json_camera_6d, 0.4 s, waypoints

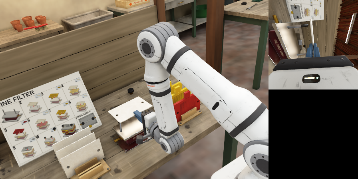R 12 106 1021, -55 -36 75, -14 -85 -51, 3. Base. Camera 771, -14 -85 -52
{"arm": {"position": [0.012, 0.106, 1.021], "rotation": [-0.824, 0.383, -0.418, -0.136, -0.850, -0.509], "gripper": 0.003}, "base": [0.000, 0.000, 0.000]}

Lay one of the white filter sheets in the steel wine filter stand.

{"arm": {"position": [0.017, 0.128, 1.035], "rotation": [-0.824, 0.383, -0.418, -0.136, -0.850, -0.509], "gripper": 0.000}, "base": [0.000, 0.000, 0.001]}
